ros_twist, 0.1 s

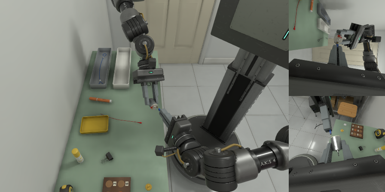R 509 -160 246, 45 63 -64, 89 -39 25, 27. L 519 -93 246, -36 -92 -15, -28 -4 96, 3. Camera 851 139 815, -46 -45 -76, -70 71 0

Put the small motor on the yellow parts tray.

right_twist: {linear: {x: 0.000, y: 0.000, z: 0.000}, angular: {x: 0.00, y: 0.00, z: 0.00}}
right_gripper: {position: 0.000}
left_twist: {linear: {x: 0.000, y: 0.000, z: 0.000}, angular: {x: 0.00, y: 0.00, z: 0.00}}
left_gripper: {position: 0.000}
